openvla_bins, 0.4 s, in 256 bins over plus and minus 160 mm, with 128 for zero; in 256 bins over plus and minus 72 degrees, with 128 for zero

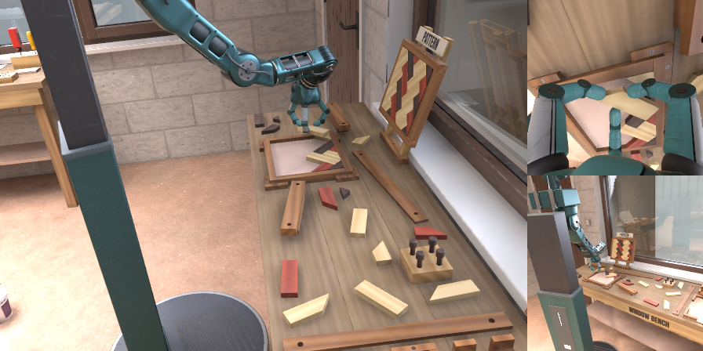R 141 -148 1538, 9 87 48, 75 25 -61, 35, tips 0 -24 135, 24 14 136, -23 14 136. Base. Camera 1479, -10 -87 -48

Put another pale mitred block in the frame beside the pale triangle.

128 133 131 127 128 128 35 128 128 128 128 128 128 128 128 128 128 128 128
